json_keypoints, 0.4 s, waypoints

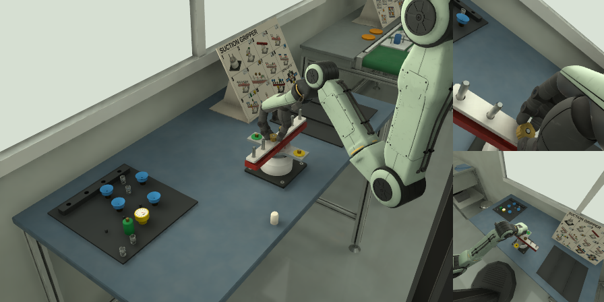R 403 -262 148, 0 1 -100, 89 -45 0, 15, tips 15 40 147, 32 73 149, 8 76 150, -13 50 68. Base. Camera 291 921 916, 18 -80 -57, -98 -21 -1
{"arm": {"points": [403.0, -262.6, 268.3, 387.6, -253.7, 148.3, 418.8, -269.5, 148.3], "thumb": [15.1, 40.4, 147.5], "index": [31.9, 72.7, 149.3], "middle": [8.1, 76.3, 149.9], "ring": [-13.3, 50.3, 68.3]}, "base": [0.0, 0.0, 0.000]}

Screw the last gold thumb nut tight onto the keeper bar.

{"arm": {"points": [402.5, -262.0, 268.9, 396.5, -253.2, 148.9, 409.0, -269.6, 148.8], "thumb": [25.6, 66.4, 137.4], "index": [28.9, 60.2, 144.8], "middle": [6.8, 61.1, 143.7], "ring": [-13.3, 52.3, 67.3]}, "base": [0.1, 0.0, 0.000]}
